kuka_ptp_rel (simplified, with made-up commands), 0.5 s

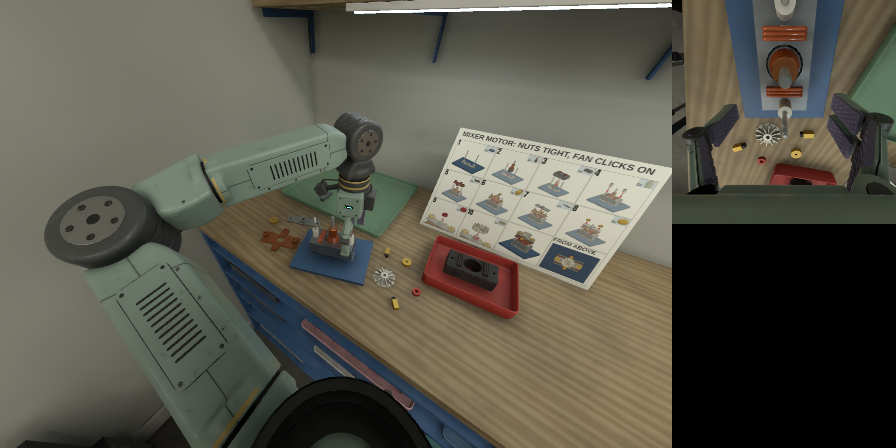R joints -60 108 74 116 67 95 -135, 636 -12 955, 0 0 -100, 97 -24 0, 103. Torso joints 613. Base. Head 3 42. Camera 240 4 1349, 74 4 -67, 5 -100 0

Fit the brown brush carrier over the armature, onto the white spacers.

PTP_REL {A1 0.16, A2 1.23, A3 -2.03, A4 -1.64, A5 -1.85, A6 1.76, A7 0.46}
GRIP(103.2)
